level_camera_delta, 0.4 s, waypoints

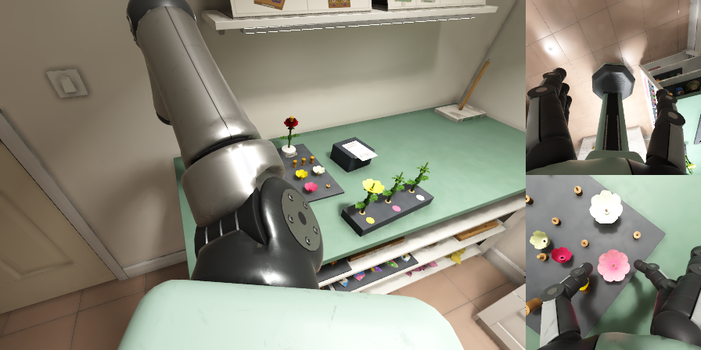R -130 544 576, 42 87 -25, -49 -1 -87, 61, tips 0 -40 145, 23 103 129, 0 38 147, -23 101 131. L -432 311 -89, 0 100 0, 7 0 100, 126, tips 0 76 145, 23 -74 147, 0 -74 147, -23 -74 147. Base. Head -86 41. Camera 605, 0 65 76, 100 0 0

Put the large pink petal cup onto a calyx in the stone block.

R500524500500500500501t500500500i500500500m500500500r500502498 L500500500500500500500 B500500500
